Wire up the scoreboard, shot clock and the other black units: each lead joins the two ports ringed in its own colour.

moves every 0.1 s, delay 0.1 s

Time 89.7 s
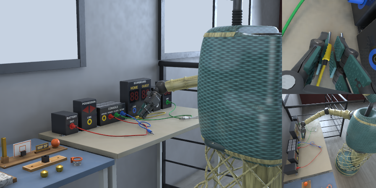C508 R503619823443569455438500578014e644553806

hold
hold
R500484498500502500500
R499468496500505500500
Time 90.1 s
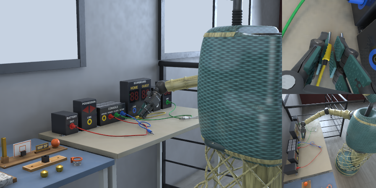C508 R503619823443569455438500579014e644553806

R497460491501511500500
R495464484500516499500
R492468478500518500500
R490473473500518500500
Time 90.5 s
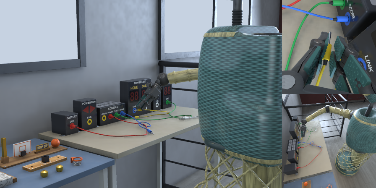C508 R500602817435569469457500590014e653540808

R488478469500518500500
R486481469500518500500
R485486470499517500500e492470501
R486491472499516500500e488475501
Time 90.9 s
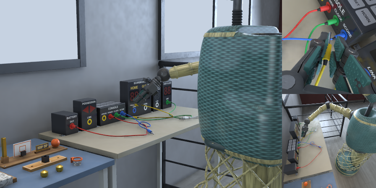C508 R496594805429569485479499598014e654530808

R486495473500515500500e486487501
R484497473500514500500e481495501
R483499473500515500500e481503502
R481499472500516500500e476511502
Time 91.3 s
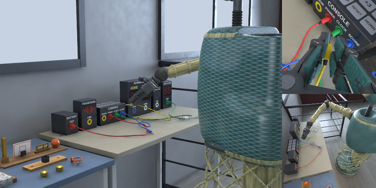C508 R490592793428569501501500600014e648523808

R480501469500518500500
R479505467500519500500
R478503467500520501500
R478507466500520501500
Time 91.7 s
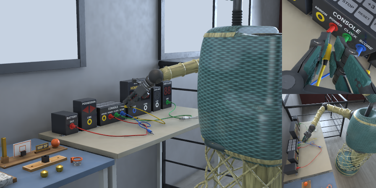C508 R481593780430569519527500596014e635529808

R478510467501520501500
R478515471501519500500e445523490
R476520477500519500500
R476523489500514500500
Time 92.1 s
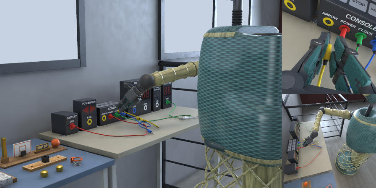C508 R472598767438568539553500585014e613538805

R479523501500507500500
R487516506500502500500
hold
R499501500
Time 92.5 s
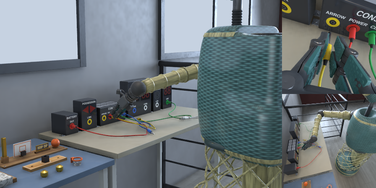C508 R464606766442568545561500579014e599544801

hold
R500500500
hold
R497503503501501501500
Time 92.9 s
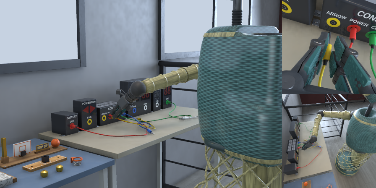C508 R464606766442568545561500579014e599545801

R491509507502503503500
R487511510503504503500
R487509511503503503500
R489504509
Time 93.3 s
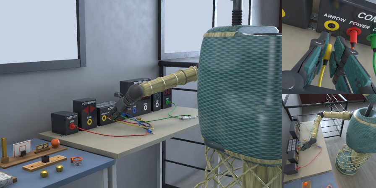C508 R460610770442565549564500577014e597547800

R491501507
R491499507
R490499507
R490499507
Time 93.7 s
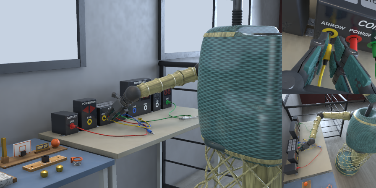C508 R455610773441564550565500576014e594548798

R491499507
R491499507
R493501506
R497501504
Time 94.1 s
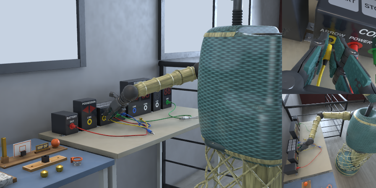C508 R453610775442565549564500577014e592547798

R499501502
hold
R499501501
hold
hold
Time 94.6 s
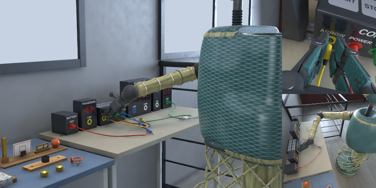C508 R453610775441564549564500577014e593547798

R499501501501501500510
R499501501501501500509
hold
R500500500
R503500497
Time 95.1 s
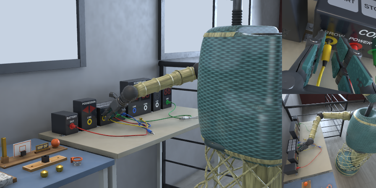C508 R453610775441564550565499576023e592548798

R511502490
R516503486
R511502491
hold
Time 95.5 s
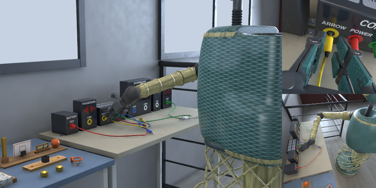C508 R457611772441563550565500576023e594548798

hold
R499500500500500500477
hold
hold
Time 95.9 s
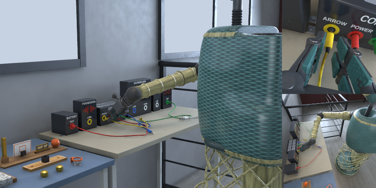C508 R458611771441563550565500576022e594548798

hold
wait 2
R498500501
R494500505
R490500508
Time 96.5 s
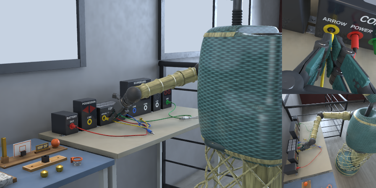C508 R458611771441563550565500576004e594548798

R487500510500500501500e496504498
R486500512
R486501511
R487501511
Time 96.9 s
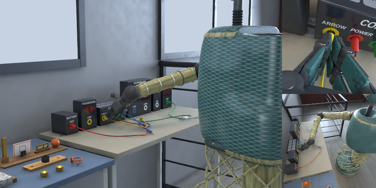C508 R455611773442565549565500576004e593548798

R488501509
R489501508
R493501506
R496501503
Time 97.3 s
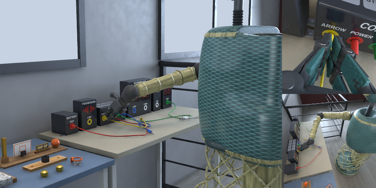C508 R455611773443566549565499576004e592548798

R499501501
R500501499
R500501499
R500501499500500500522
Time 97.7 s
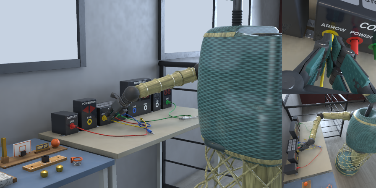C508 R455611773441564550565500576004e593549798

R499501500
R498501501
hold
hold
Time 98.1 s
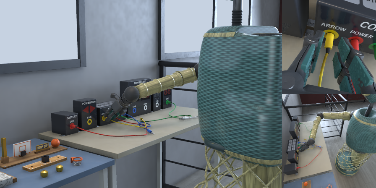C508 R455611773441564550565500576028e593549798

hold
hold
R508486495500500500504
R517472493500502499540
R526466503499508499540
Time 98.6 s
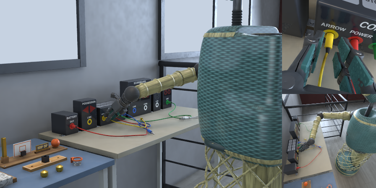C508 R456610773441564550565500576030e594548798

R533470516499513499500
R537477527499515499500
R538483533499516498500e525493508
R539490535499516498500
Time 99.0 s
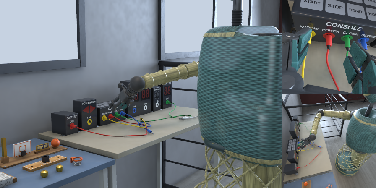C508 R471596780452565559578500563070e605540803

R540496535499516499500
R540502535500516500500
R540508534500517500500
R538516533500517499500
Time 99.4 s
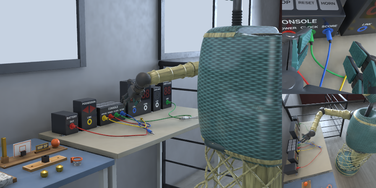C508 R486594794465566566589500546070e614539805

R535522530500515499500e520512502
R529523524500512499500e517514501
R521519517500509500500
R510510509501505500500
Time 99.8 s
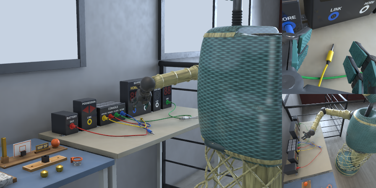C508 R501603807481567572597500526070e623544806

R503504502
hold
hold
R498509501500503500460
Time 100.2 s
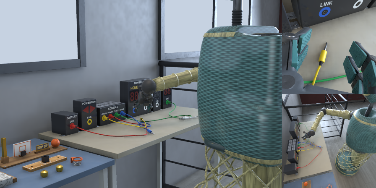C508 R503605809484566573598500522070e624545806

R497518502500505500500
R497521502500504499500
R499518502
R500517501
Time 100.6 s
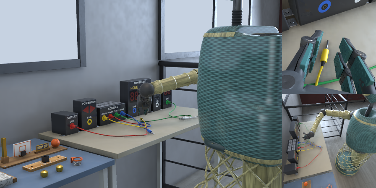C508 R502611810488566574599499517029e621548806

R500515501
R499510501
R500505500
hold
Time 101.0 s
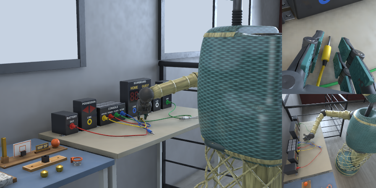C508 R502618811488566574599499516030e620551805

hold
R499500500500500500470
hold
hold
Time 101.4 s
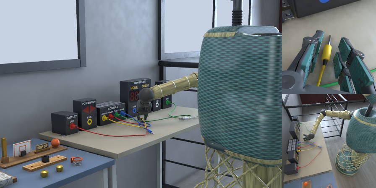C508 R502618811488566574599499517022e620551805

hold
hold
hold
R499482498500499500500
R497465495500497500500
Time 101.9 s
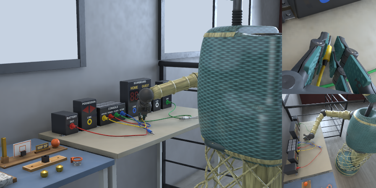C508 R502618811488566574599499517014e620551805

R491457486500493500500e502481503
R484460475500490500500e495485501
R477465468500489500500
R473472463500488500500
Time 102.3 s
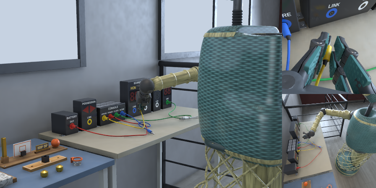C508 R499602805481566573597499526014e620544806

R471479459500488500500
R470485458500488501500
R468491457500488501500
R467495456500488500500
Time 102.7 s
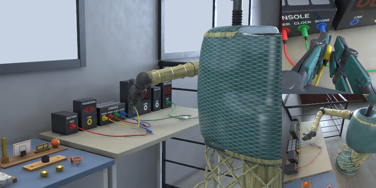C508 R487593787468566568591500542014e610539804

R467498455500488500500e468501491
R468500456500488500500e471505491
R469503457500487501500
R468505457500487501500
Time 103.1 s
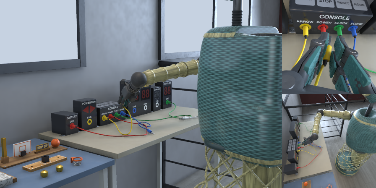C508 R473592768457566562582499558014e596539800

R468509456500488500500
R468512456500488500500
R467518462500488501500
R467523471500488501500
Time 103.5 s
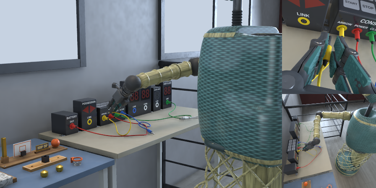C508 R458596747445565552568499573014e579542792

R472525487500492501500
R479522501
R489513506
R497504503
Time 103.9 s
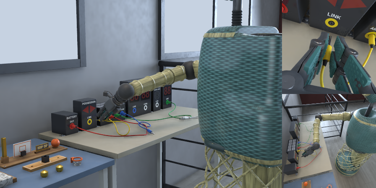C508 R447605742440565547561499579014e574546789

hold
R500500500
hold
hold
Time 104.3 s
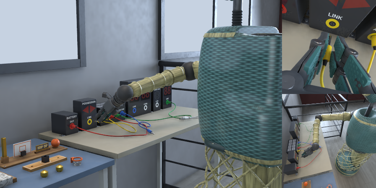C508 R446606743440565547561500579014e574547789

R501500501
Re503504501
hold
hold
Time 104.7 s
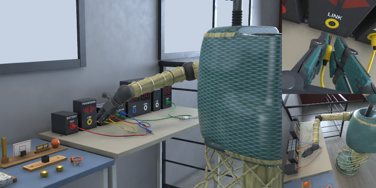C508 R447606743440565547561500579014e574548789

hold
R495505504504499504500
R490510508507499508500
R487510510507499509500
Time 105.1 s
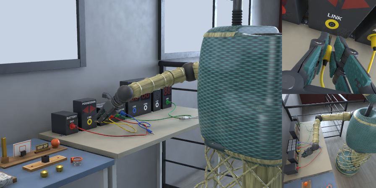C508 R446607744438563548561499579014e574549789

R487507510505499507500
R489504508503499504500
R491501507
R491499507
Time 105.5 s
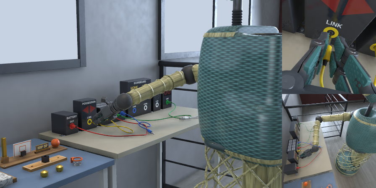C508 R440610748432552551560500580014e573552787

R491499507
R491500508
R491500507
R492500507
